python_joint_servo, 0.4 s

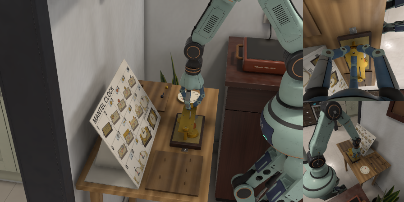R joints 11 19 127 4 26 -140, 357 -71 886, 1 0 -100, -58 81 0, 20, tips 0 -18 147, 16 8 147, -16 10 147. Torso joints 270. Base. Camera 597 1303 1816, -5 -83 -55, -100 6 0
arm.servo_j([0.187, 0.331, 2.218, 0.065, 0.447, -2.439])
arm.gripper.move(0.020)
arm.move_thumb(0.000, -0.018, 0.147)
arm.move_index(0.016, 0.008, 0.147)
arm.move_middle(-0.016, 0.010, 0.147)
torso.move(0.270)
base.move(0.000, 0.000, 0.000)

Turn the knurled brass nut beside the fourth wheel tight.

arm.servo_j([0.187, 0.330, 2.219, 0.069, 0.447, -1.474])
arm.gripper.move(0.004)
arm.move_thumb(0.000, -0.005, 0.140)
arm.move_index(-0.001, 0.001, 0.137)
arm.move_middle(0.001, -0.002, 0.136)
